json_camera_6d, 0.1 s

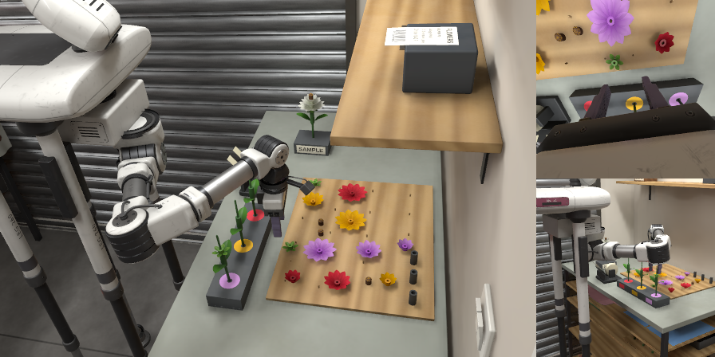R 28 117 1312, 9 80 59, -13 60 -79, 56. Base. Camera 997, -10 -80 -60
{"arm": {"position": [0.028, 0.117, 1.312], "rotation": [0.988, 0.001, -0.156, -0.125, 0.601, -0.789], "gripper": 0.056}, "base": [0.000, 0.000, 0.000]}

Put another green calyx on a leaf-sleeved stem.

{"arm": {"position": [0.048, 0.142, 1.350], "rotation": [0.995, -0.093, -0.041, 0.023, 0.599, -0.801], "gripper": 0.056}, "base": [0.000, 0.000, 0.000]}
